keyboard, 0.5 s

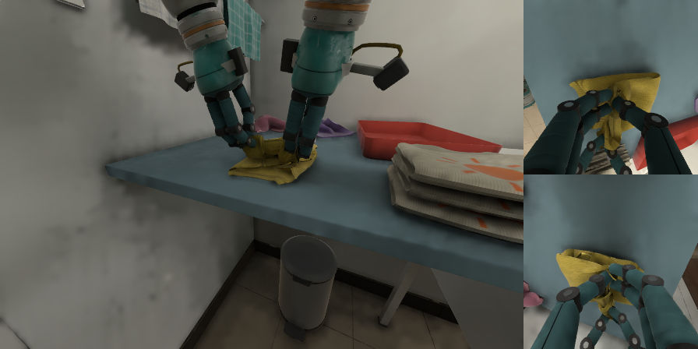R 62 67 276, -4 92 39, -40 34 -85, 0, tips 0 -6 145, 12 6 147, -12 4 146. L -28 65 323, 29 93 24, 36 -34 87, 0, tips 0 10 146, 12 -5 146, -12 -4 147. Base. Head 17 23. Camera 123, 0 39 92, 100 0 0

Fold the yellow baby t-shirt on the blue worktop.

R> a5 f7 s9 L> a3 f7 s9 k2 j1
